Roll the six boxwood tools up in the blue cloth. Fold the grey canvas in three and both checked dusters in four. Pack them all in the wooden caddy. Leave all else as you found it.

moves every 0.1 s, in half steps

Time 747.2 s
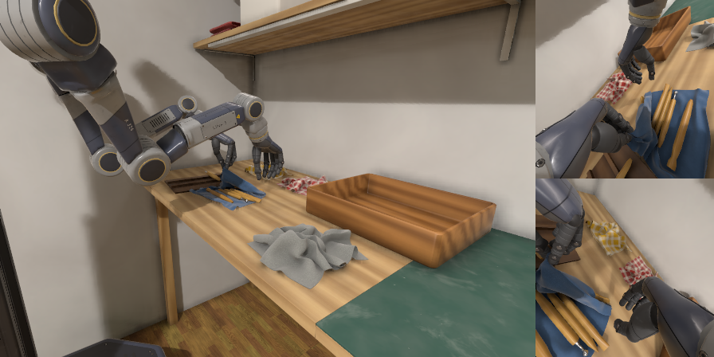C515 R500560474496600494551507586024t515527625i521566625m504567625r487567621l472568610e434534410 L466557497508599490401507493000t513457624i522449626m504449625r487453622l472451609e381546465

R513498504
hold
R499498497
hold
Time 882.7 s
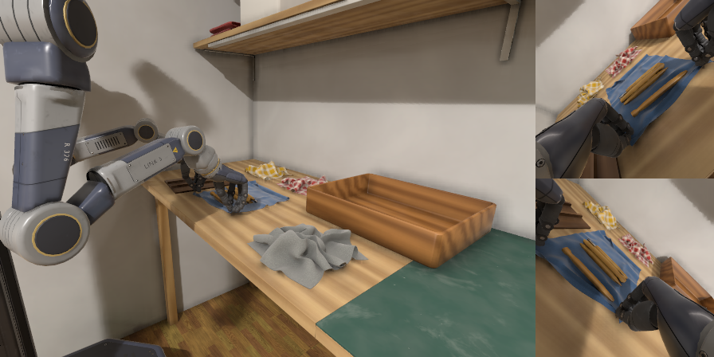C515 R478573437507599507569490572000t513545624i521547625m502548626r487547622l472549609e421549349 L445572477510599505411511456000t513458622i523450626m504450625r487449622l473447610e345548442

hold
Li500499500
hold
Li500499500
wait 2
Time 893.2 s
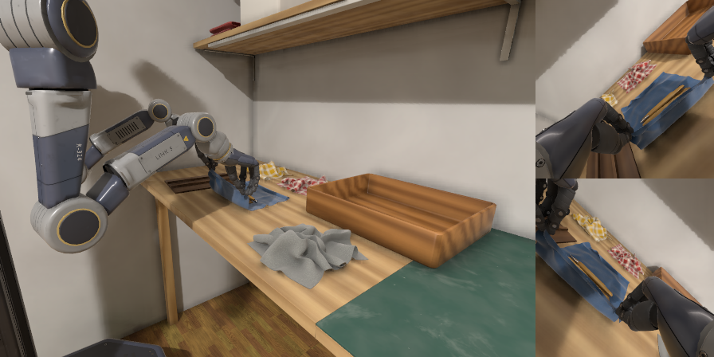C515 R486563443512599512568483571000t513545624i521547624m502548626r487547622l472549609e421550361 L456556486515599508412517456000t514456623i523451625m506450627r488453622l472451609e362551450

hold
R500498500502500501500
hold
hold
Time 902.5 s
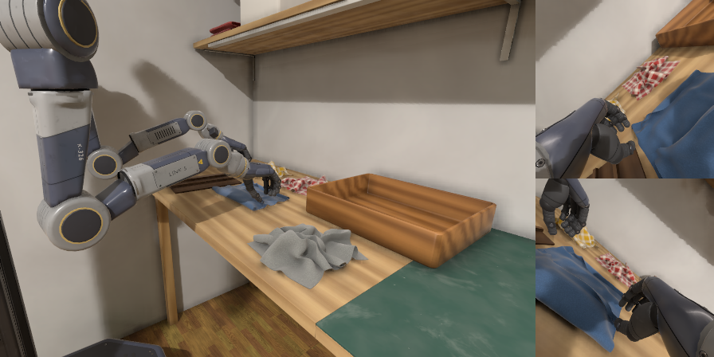C515 R500569453526593527565463566020t515529624i521564625m504565625r487565622l472566609e421551364 L478564507518598508412519457025t515473624i521433625m504434625r487433622l473431609e381547461

R509474500 L509492513497500507500r500499500
R513474502t500496500i500504500m500504500r500505500l500505500 L509492513496500509500t500502500i500498500m500498500r500498500l500498500
R516478508496498503500t500495500i500505500m500505500 L508490511497500507500
R523486513492498507500 L506492510497500505500
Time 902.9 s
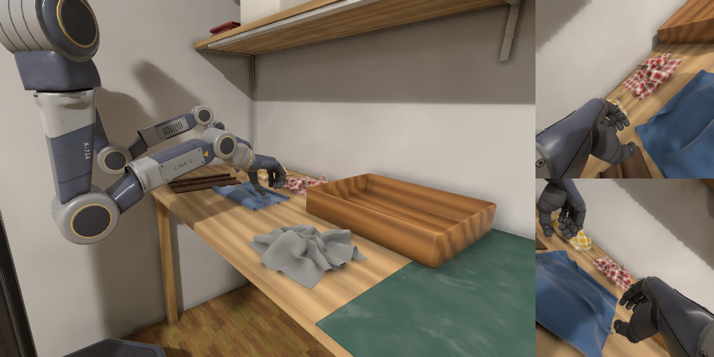C515 R504564454524594525565465568028t515525624i521568625m504568625r487569622l472571609e422550369 L480562510511599505411512456029t515475624i521431625m504431625r487431622l472428609e386545464

R533490518488498512500l500502500 L505494509497500505500
R540492522483498516500 L505494507497500505500
R544492524481498517500e540468606 L504494506
R542492523481496517500 L502496505498500504500
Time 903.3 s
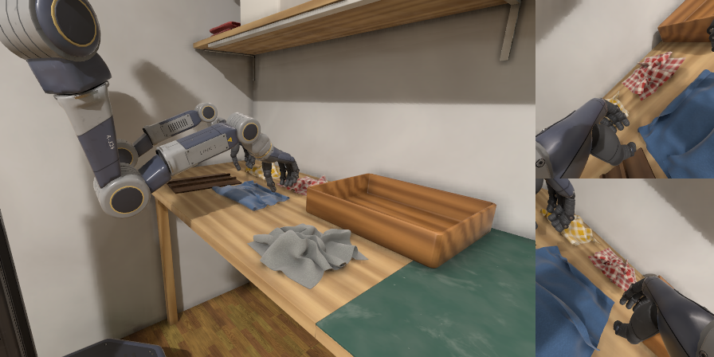C515 R513563459512598513567482572030t515524624i521569625m504570625r487569622l472572609e429546389 L481561512508600503411509456030t515476624i521431625m504431625r487430622l472428609e390543467

R532492520484496514500 L503496504
R525492512486498511500 L503496504499500502500
R513494506 L500496500
hold
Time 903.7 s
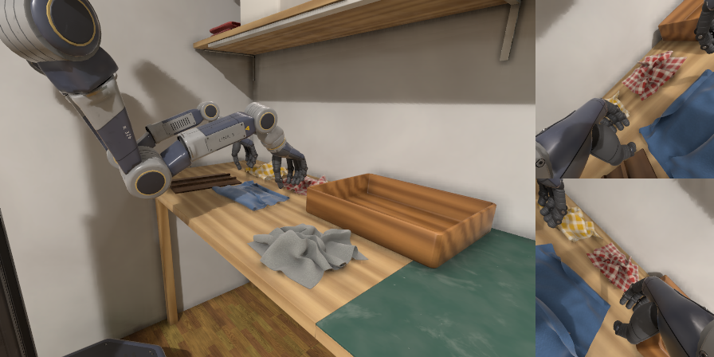C515 R517562461505600505567493574030t515524624i521569625m504570625r487569622l472572609e437540401 L482561513506600502410507456030t515476624i521431625m504431625r487430622l472428609e391542468

R498500499
hold
Rt500501500i500501500r500499500l500499500 L499500497t500502500i500498500m500498500r500498500l500498500
R500506509499500502500i500499500m500499500 L507508495500498504500
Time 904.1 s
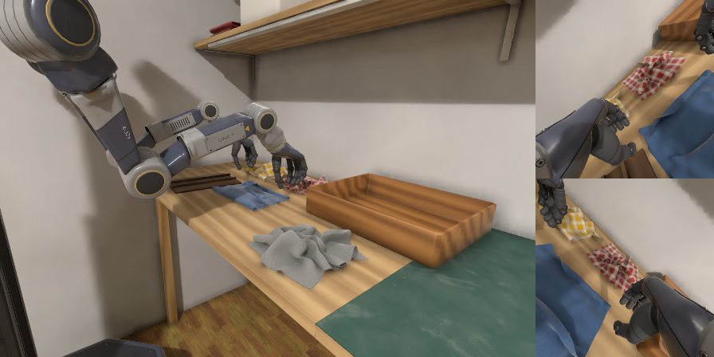C515 R517562461505600505567493574030t515524624i521569625m504570625r487569622l472572609e437540401 L482561513507600503411507456031t515476624i521430625m504430625r487430622l472428609e391542468

R499514520496500503500 L516516490499498506500l500499500
R499518529496500503500 L522520486497496507500
R499522530496500503500 L524524487496496509500
R499522524496500503500 L519524489497498507500
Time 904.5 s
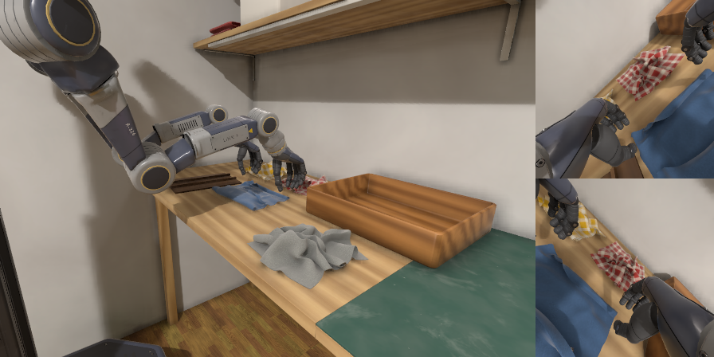C515 R517567467502600502567497575028t515525624i521568625m504569625r487569622l472571609e438538404 L487566510500600500411500454034t515477624i521429625m504429625r487429622l472427609e396540468

R498520517 L513524491498498504500
R498520508 L507522495
R497520501500500500500 L501518498
R499518497 L496518498
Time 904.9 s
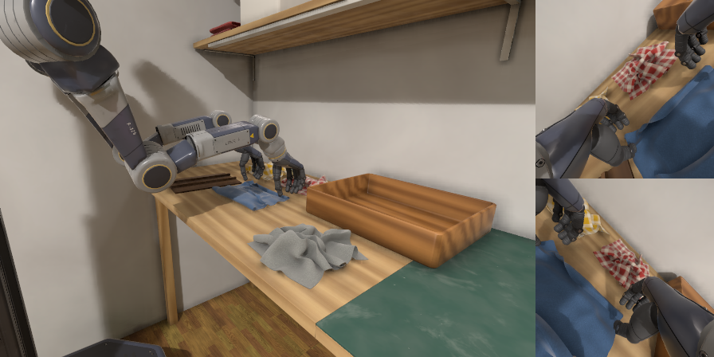C515 R517571469502600501567498575028t515525624i521568625m504569625r487569622l472571609e439537404 L488571509499600499412498453034t515477624i521429625m504429625r487429622l472427609e396540468

R499516497 L498516499
R498514499 L498512499
R498510499 L498510499
R498506499 L498508499
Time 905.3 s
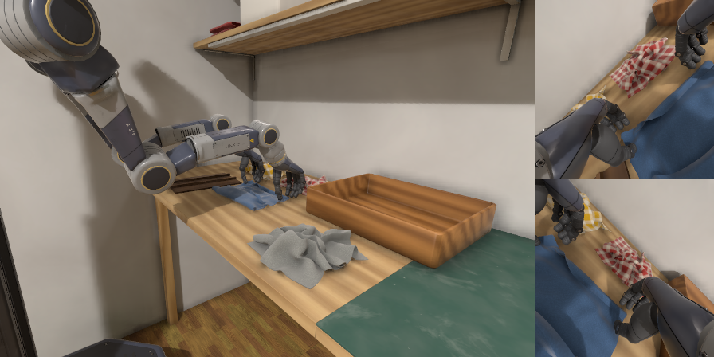C515 R517575469501600501567498575028t515525624i521568625m504569625r487569622l472571609e438538403 L488574509499600499412499453034t515477624i521429625m504429625r487429622l472427609e396540468

R498504499 L499504497
hold
L498500499
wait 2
R501500498t500504500i500497500m500496500r500495500l500496500 L497498496501500498500t500495500i500503500m500504500r500504500l500504500
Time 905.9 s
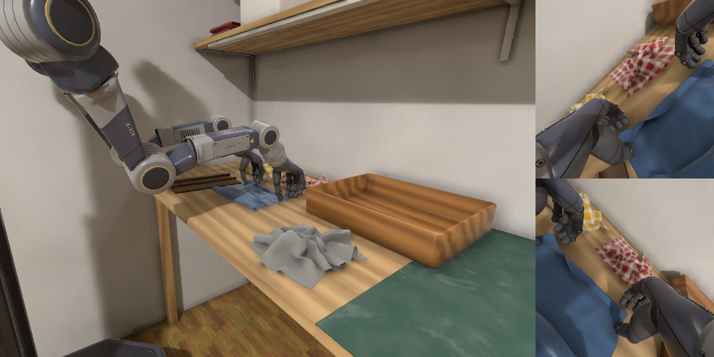C515 R517575469501600501567498575028t515525624i521568625m504569625r487569622l472571609e438538403 L488575509499600499412499453034t515477624i521429625m504429625r487429622l472427609e395540468

R501502498503500499500t500505500i500496500m500495500l500495500 L494498495502500496500t500494500r500505500l500505500
R500502500t500505500i500496500m500495500r500494500l500495500 L494500495i500503500m500505500r500505500l500505500
R500502500501500498500t500505500i500496500m500495500r500494500l500494500 L495498497501500498500t500495500i500503500m500505500r500505500l500505500
R500502500501500498500t500505500i500496500m500495500r500494500l500494500 L495498497t500496500i500503500m500505500r500505500l500506500
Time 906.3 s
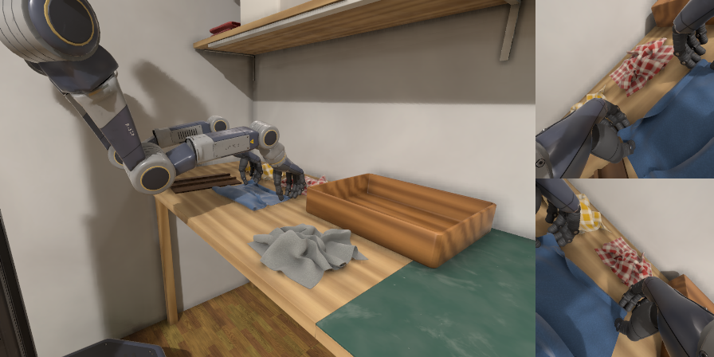C515 R517575469502600502567497574019t515530624i521564625m504563625r487562622l472565609e438538403 L487575508500600500412501453023t515471624i521432625m504434625r487434622l472432609e394541467

R500502500t500505500i500496500m500495500r500494500l500494500 L493500497501500498500t500496500i500503500m500505500r500505500l500506500
R500502500504500497500t500505500i500496500m500495500r500494500l500494500 L493500497t500496500i500503500m500505500r500505500l500506500
Rt500505500i500496500m500495500r500494500l500494500 L493498497501500498500t500496500i500503500m500505500r500505500l500506500
R498502499504500497500t500505500i500496500m500495500r500494500l500494500 L494498495501500498500t500496500i500503500m500505500r500505500l500506500
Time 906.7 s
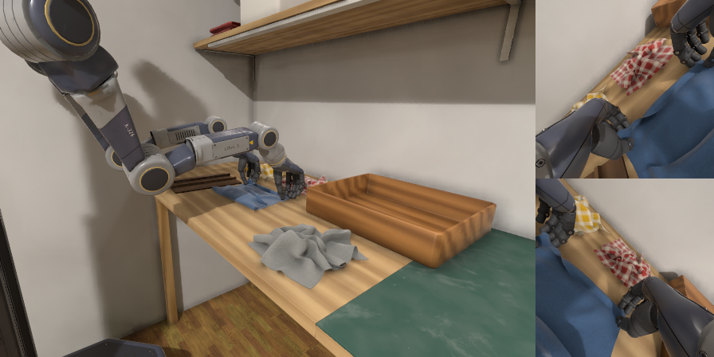C515 R518575470503600504567495574008t515535625i521559625m504557625r487554622l472557609e438538403 L486575508502600501412502453013t515466624i521436625m504440625r487441622l472440610e392542466

R498502499504500495500t500506500i500495500m500495500r500494500l500494500 L494500495502500496500t500495500i500504500m500505500r500505500l501506500
Rt500506500i500495500m500495500r500494500l500494500 L495498496502500496500t500495500m500505500r500505500l501506500
Rt500506500i500495500m500495500 L495498497t500495500i500504500m500505500r500506500l500506500
Rt500507500i500495500m500494500 L496500498501500498500t500495500i500504500m500505500r500506500l500506500
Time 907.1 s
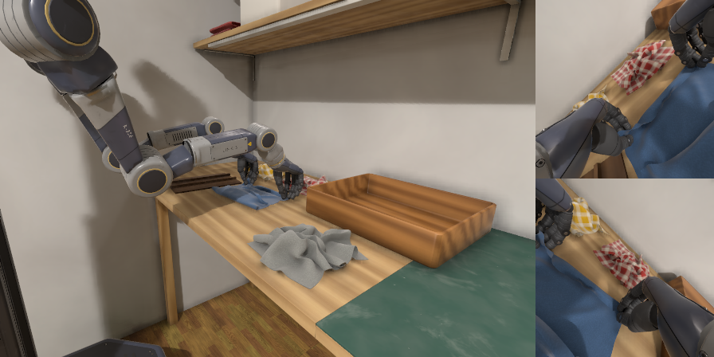C515 R518575470505600506567492574000t515540625i521553626m504551626r487547622l472550610e437539402 L485575507504600502412504453003t515461625i521440625m504447625r487447622l472447610e390543465

Rt500507499i500495499 L498500499t500495500i500504500m500505500r500506500
Ri500494499 Lt500494500i500504500m500505500
Rt501514495i499491497m501495497 Li500504500m500505499
Rt503525490i498487495m501493496 Lt499494499i500505500
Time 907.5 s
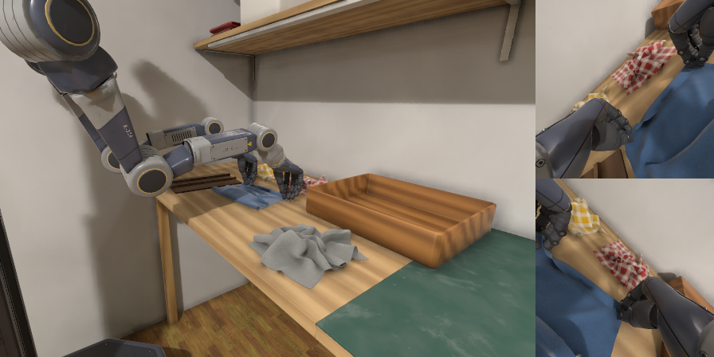C515 R518575470505600506567492574000t514543625i522551626m504547626r487547622l472549610e437539402 L485575507504600502412505453000t516459626i521444626m504449627r487453622l472451610e390544465

Rt504533485i497482492m501491495 Lt499497499i500506500
Li500507499
Li500508498
Lt500487497m500504498
